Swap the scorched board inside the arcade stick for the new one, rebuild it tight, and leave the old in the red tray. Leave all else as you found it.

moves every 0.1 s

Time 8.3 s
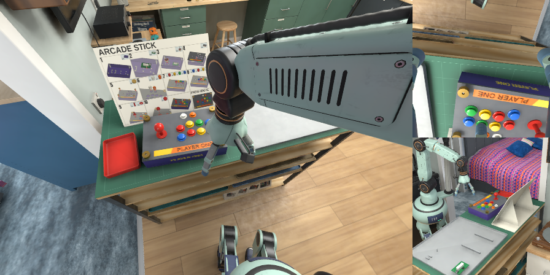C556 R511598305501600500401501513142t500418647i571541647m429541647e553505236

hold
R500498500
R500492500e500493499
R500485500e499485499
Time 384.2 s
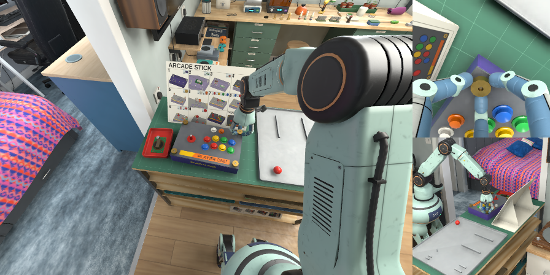C556 R538649359500600500488500401023t500480646i516510647m483510647e546532292

R500500500500498500500t500499500i499499499m501500499
Rt500503498i495497497m506497497
Rt500508496i490494494m511494494
R500500500500504500500t500511495i486492492m514492492
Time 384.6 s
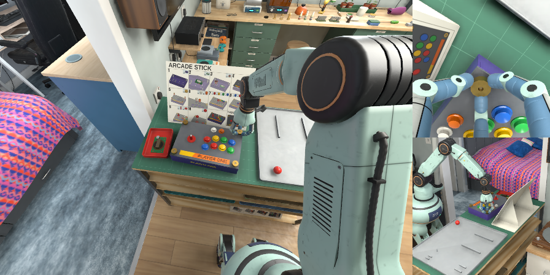C556 R538649359500600500488500401021t500481645i515509646m484509646e546532292

R500499500500525500500
R500499500500548500500t500508497i489494495m511494495
R500499500500558500500i489495495
R500499500500560500500t500509496i487494494m511492494
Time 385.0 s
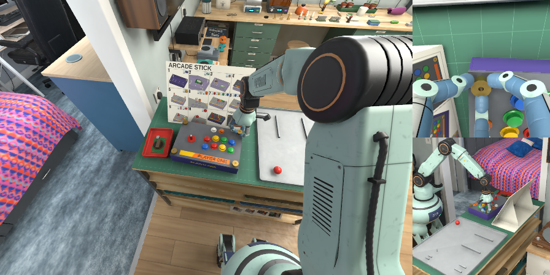C556 R537649359500600500427500432020t500481646i515508646m485510646e546532292

R500499500500560500500t500510496i485493493m513491493
R500499500500559500500t500511495i484493492m514490492
R500499500500559500500
R500499500500560500500
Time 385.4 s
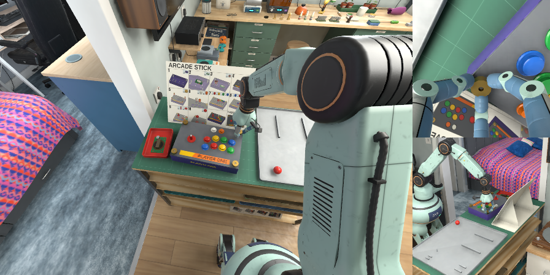C556 R537649359500600500401500514020t500482646i515508646m485509646e546532292

R501499500500560500500
R501499500500560500500
R500499500500559500500
R500499500500559500500
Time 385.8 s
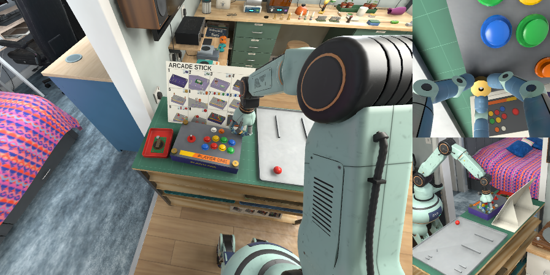C556 R537649359501600500449500586020t500482645i515508646m485509646e546532292

R501499500500560500500
R501500499500560500500
R501499499500561500500
R501499499500560500500
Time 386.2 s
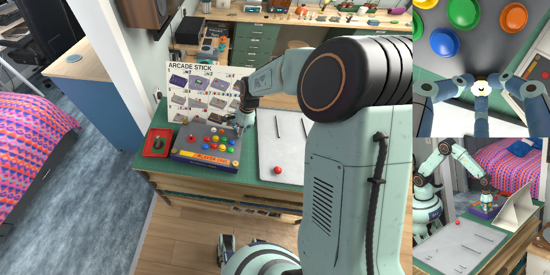C556 R538649359501600500535500594020t500482645i515508646m485509646e546532292

R501499499500560500500
R501499499500560500500
R500500499500560500500
R500500499500560500500
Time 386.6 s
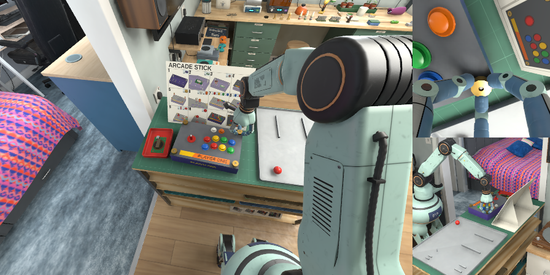C556 R537649359500600500595500531020t500482645i515508646m485509646e546532292

R500499499500560500500i484494491m513490492
R500499499500561500500t500508497i488495494m510492495
R500499499500560500500t500503499i496498498m503497498
R500499499500551500500t500499500i501500500m499501500
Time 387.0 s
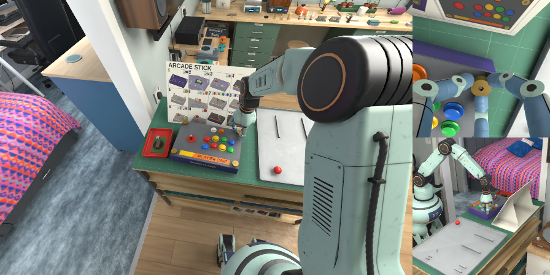C556 R537649359500600500584500446021t500481646i516508646m484509646e546532292

R500500499500510500500t500497500i503502500m497502500
R500500500500466500500t500496500i503503500m496502500
R500500500500445500500m497502500
R500500500500440500500i503502500m497502500
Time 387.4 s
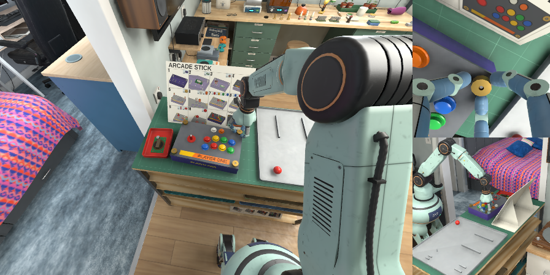C556 R537649359500600500600500491029t500477646i519510646m481511646e546532292

R500500500500440500500t500499500i503502500
R500500500500441500500t500499500m498501500
R500500500500440500500t500499500
R500500500500440500500t500504500i496498500m503498500
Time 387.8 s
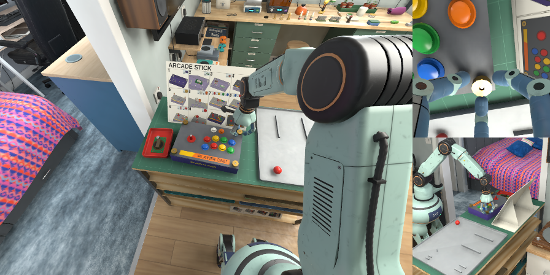C556 R537649359501600500569500572033t500476646i522512646m479512646e546532292

R500500500500440500500i496498500
R500500500500444500500i496498500
R500500500500465500500t500504500i496498500m503498500
R500500500500488500500i496498500m503498500
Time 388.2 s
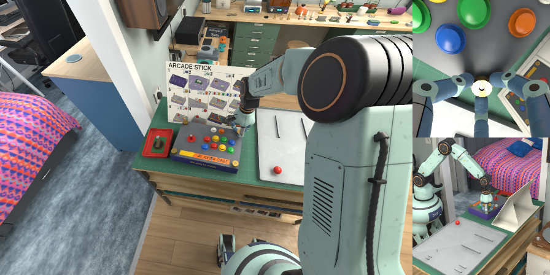C556 R537649359500600500512500599024t500481646i518510647m483510646e546532292

Rt500501501i499500500m501499501
Rt500502498i495497497m504498498
R501500500500503500500t500506496i490494494m509495495
R501501500500519500500t500512494i483490491m516491491
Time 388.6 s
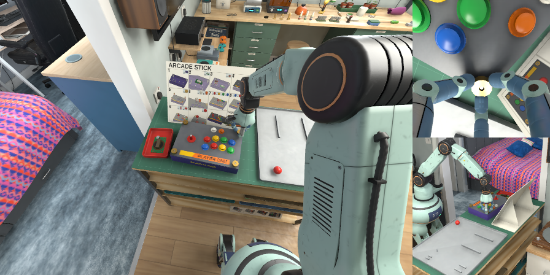C556 R538649359500600500517500599021t500482645i517509646m484510646e546532292

R500500500500536500500t500517491i477487485m521488486
R500500500500540500500i476487485m520487486
R500500500500536500500t500518490i475487484m521485485
R500500500500529500500t500517491i477488485m519485487
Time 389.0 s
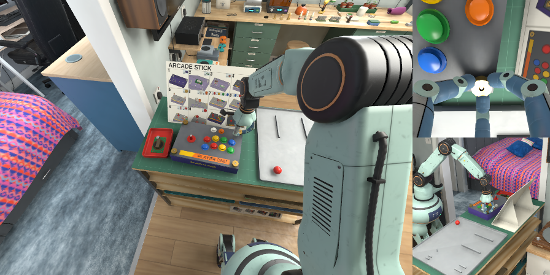C556 R538649359500600500566500575019t500483645i516508645m487510645e546532292

R500500500500523500500m518485487
R500499500500521500500t500518490i474488484m519484486
R500500500500521500500t500521488i471487481m522482483
R500500500500521500500t500523486i468486478m524479480
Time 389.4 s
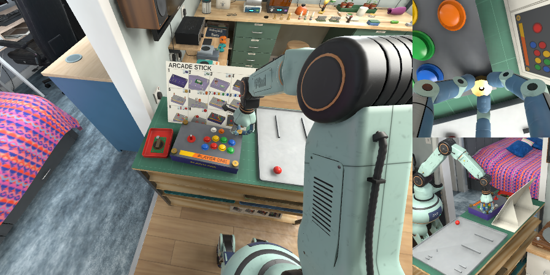C556 R538649359500600500586500551018t500483645i517507645m488511644e546532292

R500499500500521500500t500524485i467486476m524478479
R500499500500516500500i466487476m523477479
R500500501500510500500
R500499501500508500500
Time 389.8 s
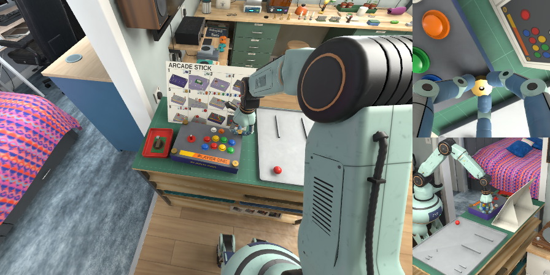C556 R538649359500600500595500532018t500483645i517506645m489512644e546532293

R500500500500500500500i465488476m521475479
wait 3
Rt501524486i465488476m521474479
Rt501523487i466487477m521475480
Rt500512494i483494491m512489492
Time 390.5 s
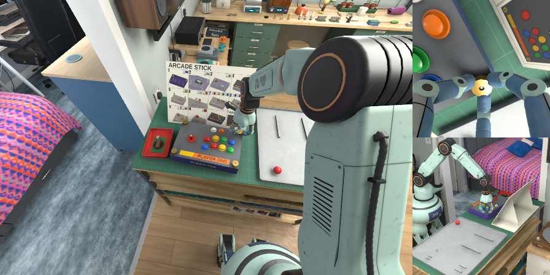C556 R538649358500600500594500534018t500483645i517507645m488511644e546532292

Rt500499500i500499500m500501500
Rt500498500i502501500m498501500
Rt500496500i503502500m496501500
hold
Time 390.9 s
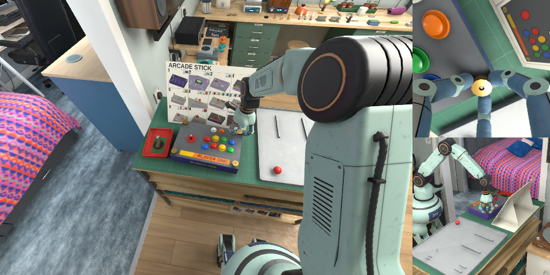C556 R538649358500600500594500533025t500479645i520508646m486513645e546532292

hold
Ri501501500m498501500
Rt500498500i501503500m496500501
R501496499500495500500t500493501i505505501m491502502
R502489498500487500500t500492502i505505501m491502502
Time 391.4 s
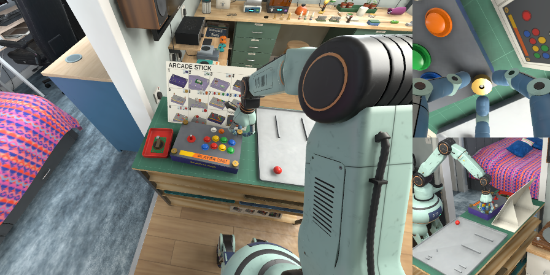C556 R538648358500600500592500538035t500474646i523512646m479514646e546531292

R508486491500476500500t500494501
R517488481500466500500i502502500
R527493471500461500500m498500500
R534499463500461500500
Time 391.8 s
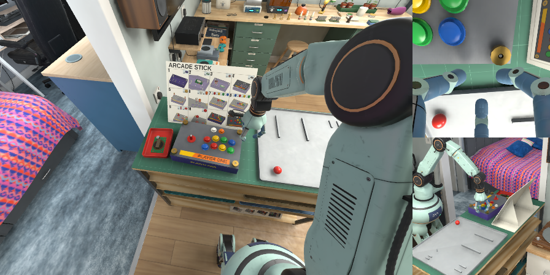C556 R547644349500600500562500578044t500470646i526515646m474515647e550525285

R537504460500460500500
R537507460500460499500
R537509460499460499500
R537510460499460499500
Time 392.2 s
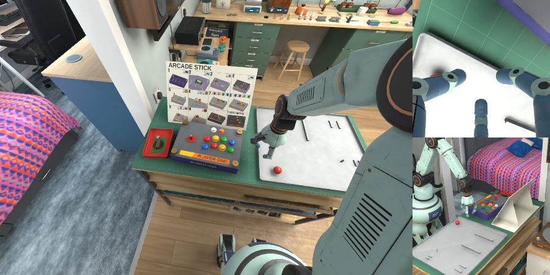C556 R563647331500600500507500600044t500470646i526515646m474515647e556519276

R534510463500460499500
R529508468500459499500
R522506476499465499500
R516505483499473499500
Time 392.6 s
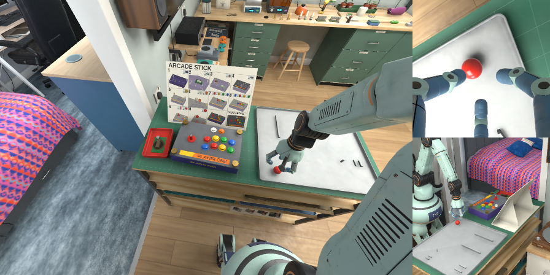C556 R574651318500600500454500589044t500470646i526515646m474515647e561517272

R509503490499483500500
R503501496500493500500
hold
hold
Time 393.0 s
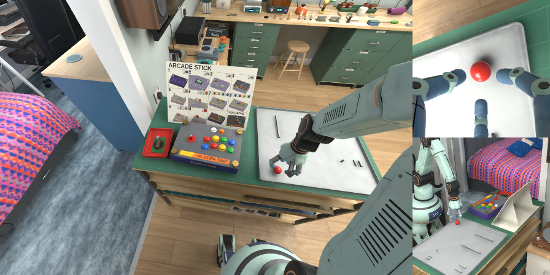C556 R576651317500600500445500584044t500470646i526515646m474515647e562516271

R500501501
R500507500
R500513499
R499517499
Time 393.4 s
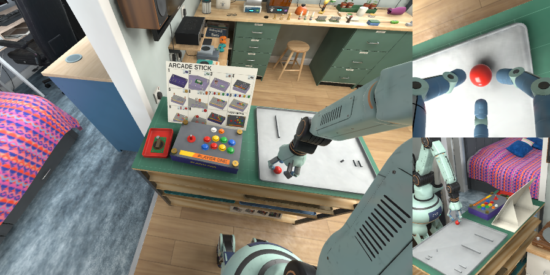C556 R576655317500600500445500584044t500470646i526515646m474515647e563518273

R499518500
R500516500
R500512500t500505500i496498500m504498500
R500507500500501499500t500509500
